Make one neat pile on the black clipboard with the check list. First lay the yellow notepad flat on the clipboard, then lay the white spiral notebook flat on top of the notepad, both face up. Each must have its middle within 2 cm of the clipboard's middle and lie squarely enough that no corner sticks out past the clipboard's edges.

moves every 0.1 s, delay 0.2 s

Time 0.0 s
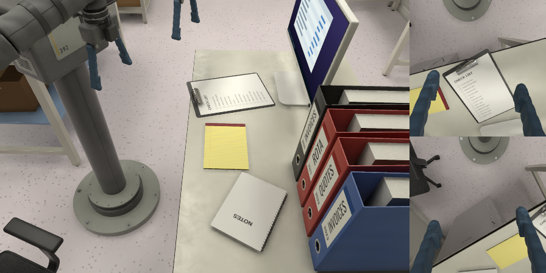C547 R428628430500600500546500589124e373584371 L479628497500600500545500589124e478582579

hold
R504502500500504499500 L497501504
R511506499501509499488 L493503510
R524513497502519497500 L487506521
R538520495503530495482 L480509531
R550526494504540493500 L478510534
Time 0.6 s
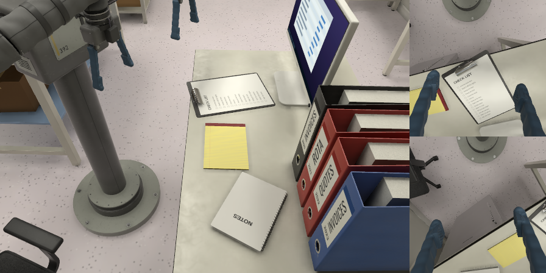C547 R430629430501600501551499586112e373584371 L478628499500600500545500589124e478583580

R557529493505546492486 L480509530
R562531492506549491500e525537505 L486506521
R563532491507550491500e525540507
R564533491509550491500
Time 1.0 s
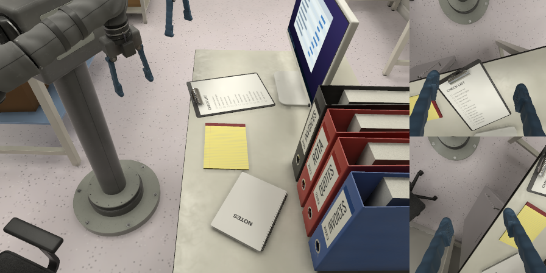C547 R443636428507600503578493562085e379592371 L472631508500600500545500589124e475586590

R563533491510550492500
R563533492512550492500
R563532492513550492500
R564532492514550492500
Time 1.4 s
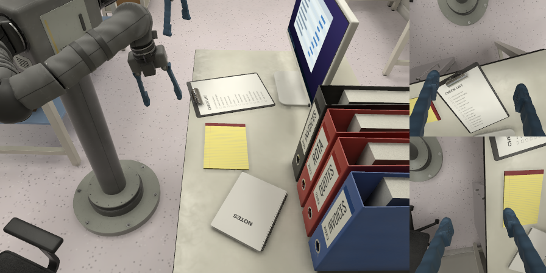C547 R464647425518598505598482509085e388605374 L470632511500600500545500589124e474587592

R564532491515549492500e523544521
R564533492516549492500e523545524
R563533492518548493500
R562533491519548493500e520534527
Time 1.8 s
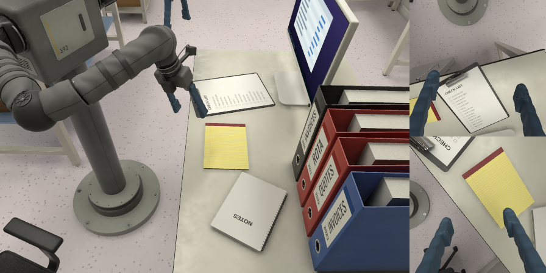C547 R487658422530595507582478447085e396617380 L470632511500600500545500589124e474587592

R562533491519547493500e519525527
R555534492517542493500e517521525
R546536494514534494500
R532537496510523495500
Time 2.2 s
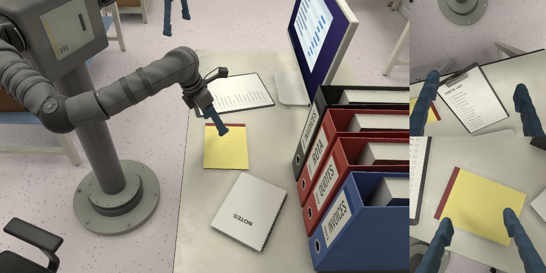C547 R507669419540591508541490409085e403629389 L470632511500600500545500589124e474587592

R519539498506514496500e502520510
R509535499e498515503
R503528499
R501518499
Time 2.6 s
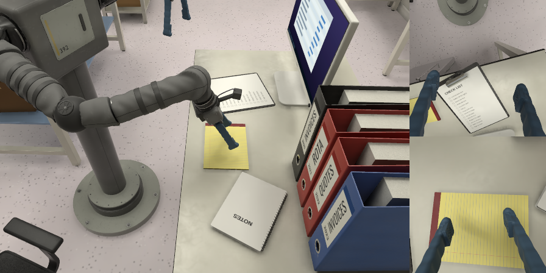C547 R518681418545589507516500401085e407635396 L470632511500600500545500589124e474587592

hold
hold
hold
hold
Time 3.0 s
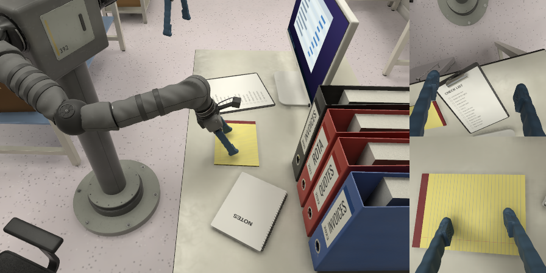C547 R518687418546588507514500401085e406638397 L470632511500600500545500589124e474587592

hold
R502497501
R507494503
R516491506500501500500
R525492510500502500500
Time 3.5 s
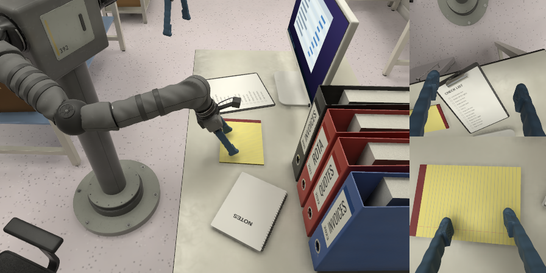C547 R518687418547588507514500401085e406638397 L470632511500600500545500589124e474587592

R531497512500503500500
R531502512500503500500
R524506509
R515508506
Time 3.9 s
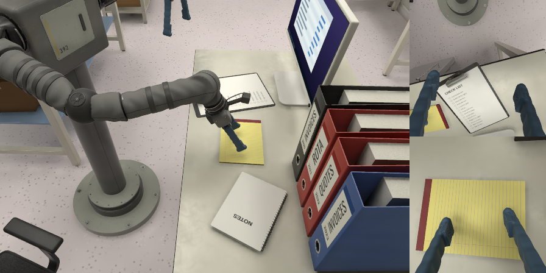C547 R526685421546588506512501401085e412635404 L470632511500600500545500589124e474587592

R507507503
hold
R501502500499501500500
hold
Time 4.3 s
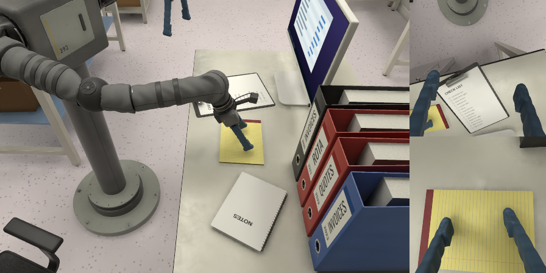C547 R531687423546588506511501401085e418632413 L470632511500600500545500589124e474587592

hold
hold
R500501500
R500503501
R500506501
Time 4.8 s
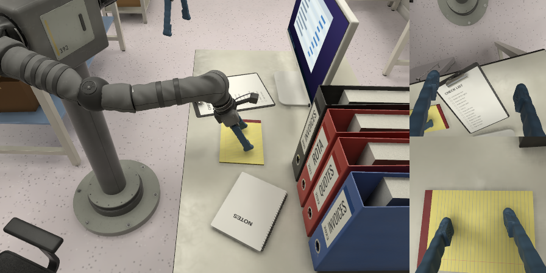C547 R531688423546588505510500401085e418632414 L470632511500600500545500589124e474587592

R500507500
R500508500
R500508500
R500508500
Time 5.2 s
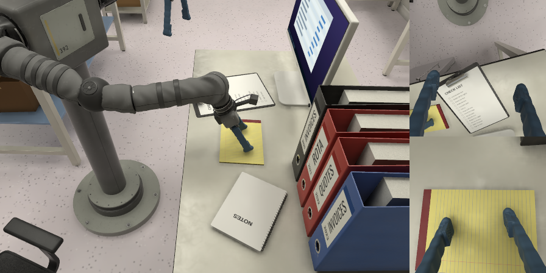C547 R531689423546588505510500401085e418633414 L470632511500600500545500589124e474587592

R500500500
hold
hold
hold
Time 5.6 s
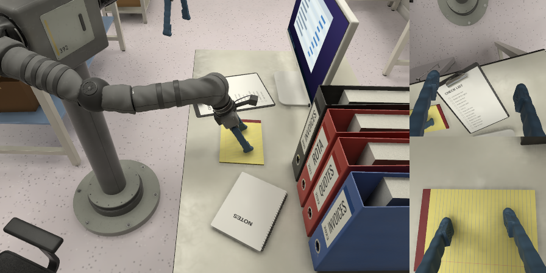C547 R531690423547588505510500401085e418633414 L470632511500600500545500589124e474587592

hold
hold
R500503500
R500506500
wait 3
R497506499500498500500
R494506498500495500500
R488506496500490500500
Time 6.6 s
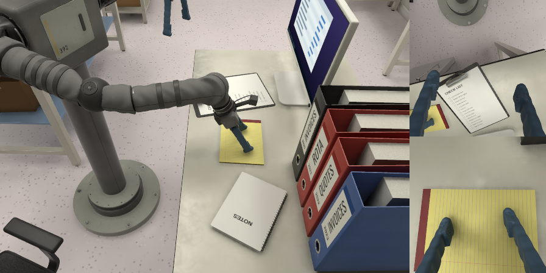C547 R531690423547588505510500401085e418633414 L470632511500600500545500589124e474587592

R482506494500485501500
R479506492500482501500
R477506491500480501500
R476506491500479501500
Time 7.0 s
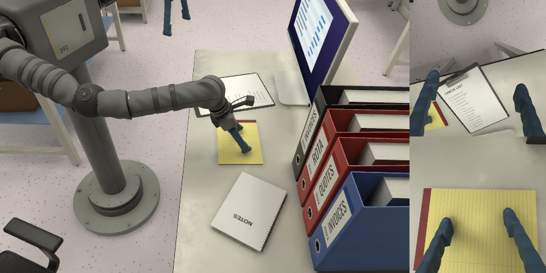C547 R528690422546588510521500402085e415635410 L470632511500600500545500589124e474587592

R475506491500478501500
R475506491500478501500
R475506491500478501500
R474506492500479501500
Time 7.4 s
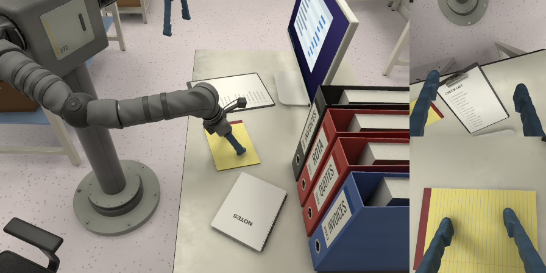C547 R521690420543588520543500410085e410636401 L470632511500600500545500589124e474587592

R474506491500479500500
R474506491500478500500
R475506491500478501500
R475506491499478501500
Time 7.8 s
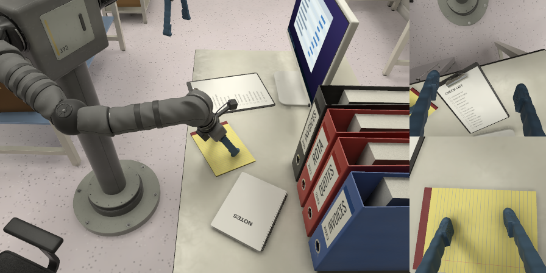C547 R513690417537588530563500422085e406637395 L470632511500600500545500589124e474587592

R475506491499479501500
R475506491500479501500
R476506491500480500500
R480506493500484500500
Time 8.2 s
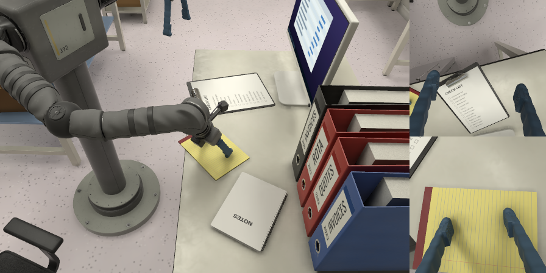C547 R506690415530588536577500437085e403635391 L470632511500600500545500589124e474587592

R485506494499488500500
R491506496499492501500
R495506497
hold
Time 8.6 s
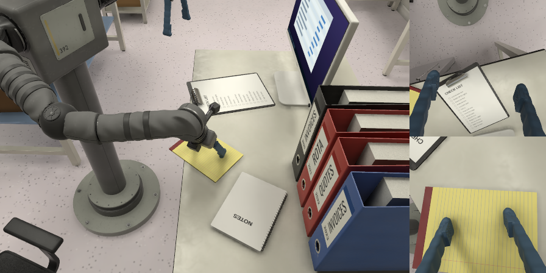C547 R500690413523588542588500452085e401634389 L470632511500600500545500589124e474587592

hold
hold
R498500499
R497492499500500500500
R494481499502503500500
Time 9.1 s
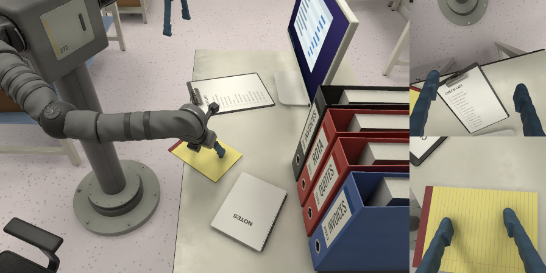C547 R499690413521588542589500455085e402633389 L470632511500600500545500589124e474587592

R492472500505508499490e485500484
R488471502509516499500e473511477
R485477502513523499479
R482482502517529499500
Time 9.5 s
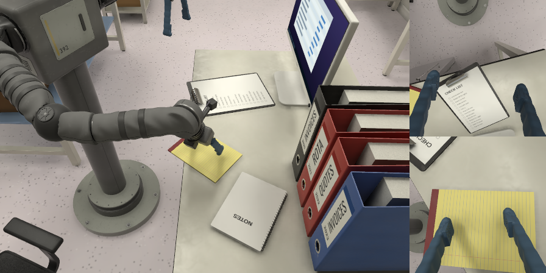C547 R497684412524587543587501451085e399633386 L470632511500600500545500589124e474587592

R480485501520532498467
R479487501521534498500
R479489501523534498494
R479490502525532499500
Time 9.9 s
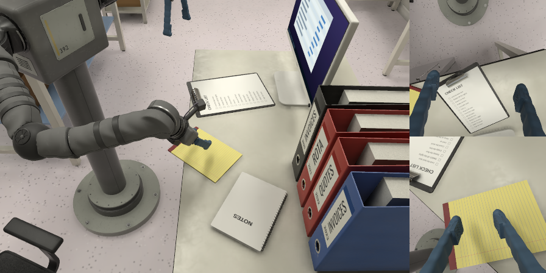C547 R491678413540578548567511427052e386641377 L470632511500600500545500589124e474587592

R479491502527530499500
R479492502529528499500
R479493502531527499500e451545510
R479494501532526499500e452545515
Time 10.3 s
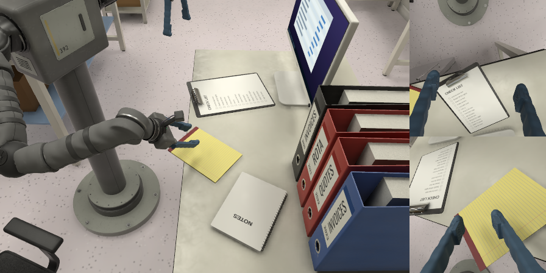C547 R484675414559564549537532413046e368655373 L470632511500600500545500589124e474587592

R479495501532526499500e452545520
R479495501533524499500
R479496501534522499500
R479498501536519498500
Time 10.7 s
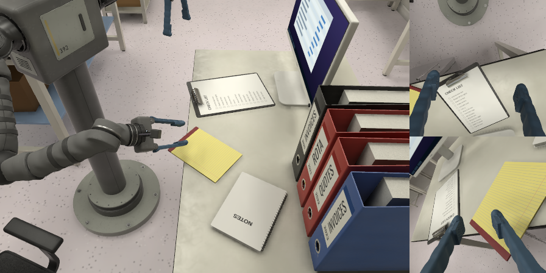C547 R477672414575546548513562422046e352669377 L470632511500600500545500589124e474587592

R479499501537517497500
R478500501538515497500
R478500501538514496500
R479502500536515496500
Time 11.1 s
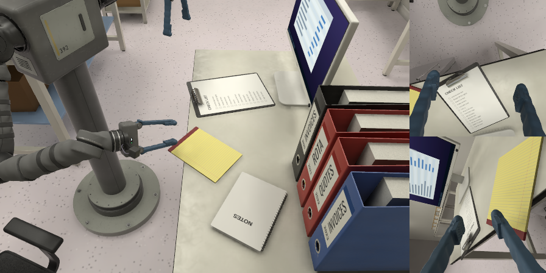C547 R471672415585528545501585447046e338682387 L470632511500600500545500589124e474587592

R479505500532517496500e467535566
R480511499524522496500
R481517498516526497500
R483524497508528498500
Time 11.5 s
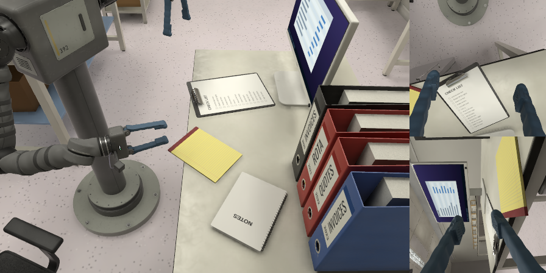C547 R463672415594505535499599489046e326694405 L470632511500600500545500589124e474587592

R485530497503528498500
R490536497501524499500
R494540498500518500500
R499537498500511500500
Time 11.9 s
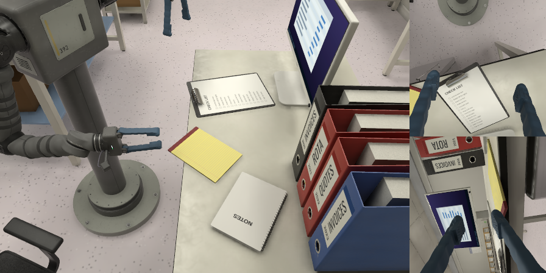C547 R458680414600500506500600500046e317703432 L470632511500600500545500589124e474587592

R501530499500506500500
R501518500500503500500
hold
R500503500
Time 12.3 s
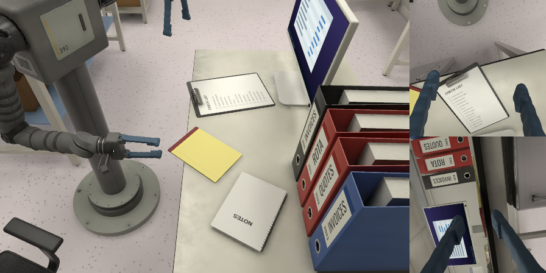C547 R457691414600499493501600500046e315704446 L470632511500600500545500589124e474587592

hold
hold
hold
R504500500
R508500499500500500493
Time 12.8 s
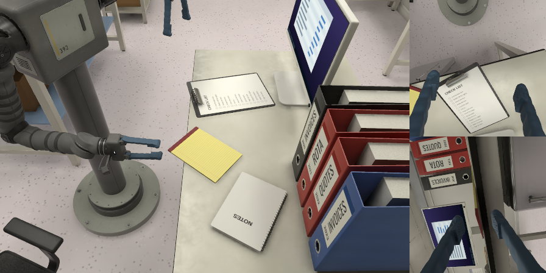C547 R457693414600500492500600500046e314704447 L470632511500600500545500589124e474587592

R516499499
R523499498500500500486
R527500498
R528500497500500501484
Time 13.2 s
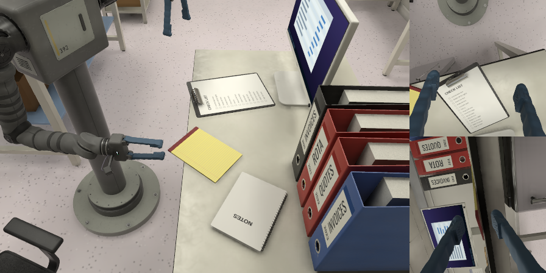C547 R461693413600499492501600500046e317704447 L470632511500600500545500589124e474587592

R523500498e525503500
R517500498
R510500499
hold
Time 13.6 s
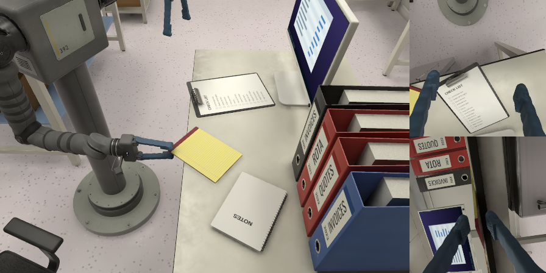C547 R469693413600500492500600500028e326706447 L470632511500600500545500589124e474587592

hold
R501500500500500500472
hold
R500500500
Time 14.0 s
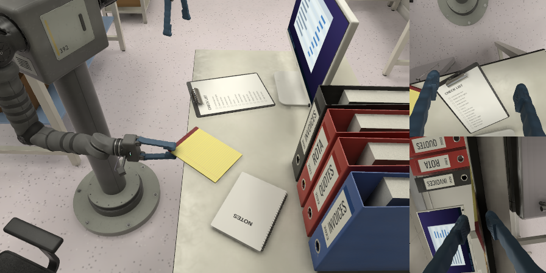C547 R471693412600500492500600500028e329706447 L470632511500600500545500589124e474587592

hold
hold
hold
hold
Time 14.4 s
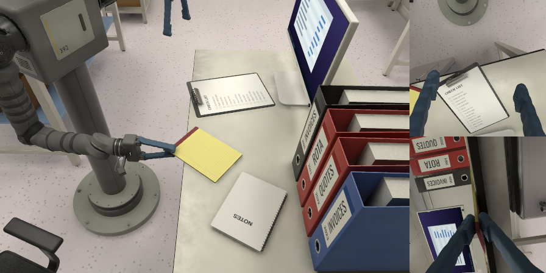C547 R471692412600500492500600500004e329706447 L470632511500600500545500589124e474587592

hold
R500494500500499499500
R500485500500498499500
R500469501500497498500
R500456501500495497500
R503450506500492496500
R507451512500490496500e515499474
